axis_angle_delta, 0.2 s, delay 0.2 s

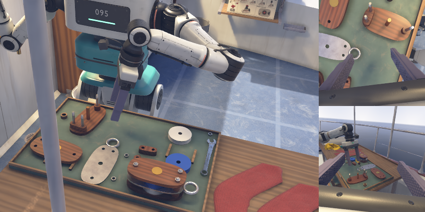R 252 -279 332, 60 80 -7, 79 -60 -7, 128. L 417 153 111, 9 -22 -97, -93 -38 0, 90. Base. Camera 1278 471 770, -80 -17 -58, -26 96 8

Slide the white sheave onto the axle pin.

right rotation: -0.49 0.24 -0.84 0.1
left position: -2.1 7.5 -0.8; rotation: 0.03 -0.02 1.00 16.5
